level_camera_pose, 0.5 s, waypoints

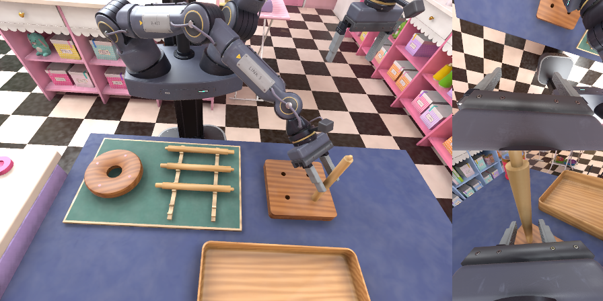R 296 484 288, 51 53 -68, -80 0 -60, 45. L 355 286 565, 0 100 0, -99 0 -17, 110. Camera 610, 5 79 62, 100 -6 0
R574621322551553432420500440045 L589571391500600500401500483110

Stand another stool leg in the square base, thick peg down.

R552617334545563437417503444045 L589571391500600500401500483071
